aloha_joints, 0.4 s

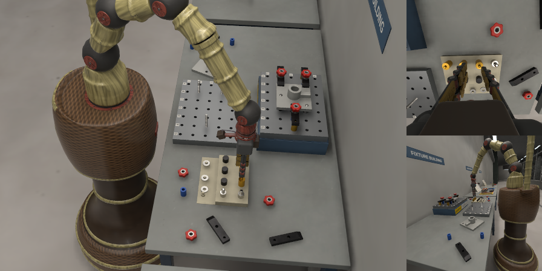R joints 25 24 30 91 0 35 -25, 548 -236 104, 0 0 -100, 0 -100 0, 38. Torso joints 269. Base. Camera 494 -1280 1427, -5 67 -74, 100 8 0
[0.431, 0.421, 0.525, 1.594, 0.007, 0.602, -0.438, 0.28, 0.269, 0.000, 0.000, 0.000]

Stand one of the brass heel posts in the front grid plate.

[0.447, 0.445, 0.526, 1.575, 0.007, 0.597, -0.454, 0.28, 0.269, 0.000, 0.000, 0.000]
